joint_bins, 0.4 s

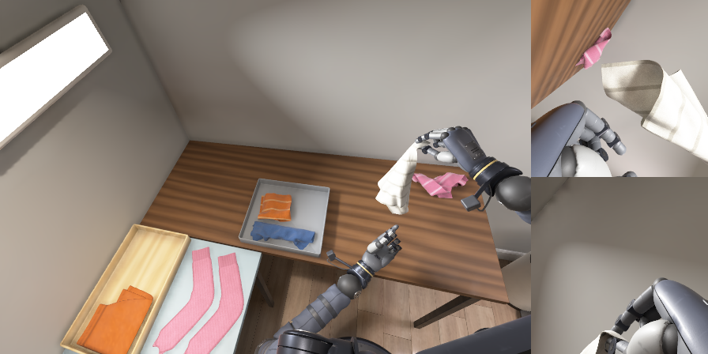R joints 74 39 -56 112 33 -36 49, 604 -11 435, 60 56 -57, 46 34 82, 0, tips 16 40 124, 17 54 125, 7 45 63, -10 43 56, -22 42 51. L joints -1 21 -39 110 33 14 152, 471 9 192, 38 -42 82, -73 41 55, 11, tips 16 -28 124, 15 -65 126, 6 -43 75, -10 -40 66, -22 -39 59. Torso joints 671. Base. Camera 54 213 972, 58 24 -78, 21 -97 -14

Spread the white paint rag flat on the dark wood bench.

125 104 134 136 84 76 152 0 128 128 128 129 127 127 128 128 128 128 128 128 128 128 128 105 83 150 125 146 126 79 26 128 128 128 128 128 128 128 128 128 128 128 128 128 128 128 128 128 128 128
